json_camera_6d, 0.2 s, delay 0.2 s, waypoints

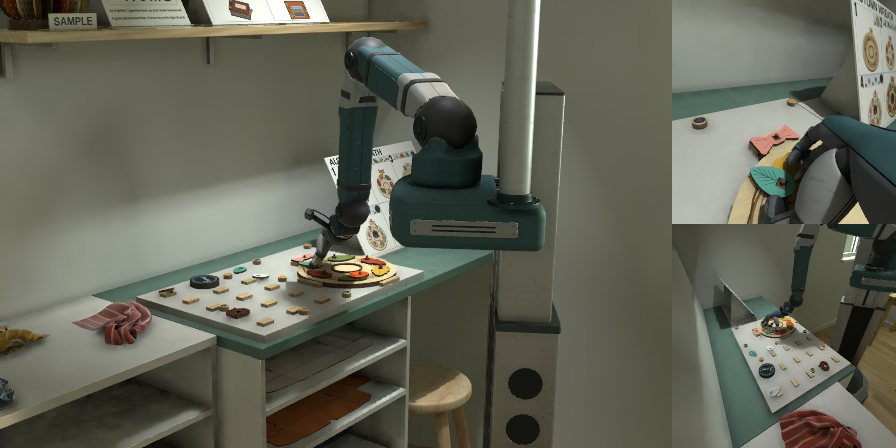R -60 102 2282, -49 82 30, 13 -27 95, 24, tips 17 20 107, 17 73 107, 6 43 74. Base. Camera 676, 0 -97 -24
{"arm": {"position": [-0.060, 0.102, 2.282], "rotation": [-0.863, -0.505, -0.020, 0.134, -0.266, 0.955], "gripper": 0.024, "thumb": [0.017, 0.020, 0.107], "index": [0.017, 0.073, 0.107], "middle": [0.006, 0.043, 0.074]}, "base": [0.000, 0.000, 0.000]}

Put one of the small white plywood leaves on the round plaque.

{"arm": {"position": [-0.060, 0.082, 2.277], "rotation": [-0.862, -0.506, -0.023, 0.131, -0.265, 0.955], "gripper": 0.025, "thumb": [0.017, 0.020, 0.107], "index": [0.017, 0.073, 0.107], "middle": [0.006, 0.043, 0.074]}, "base": [0.000, 0.000, 0.000]}
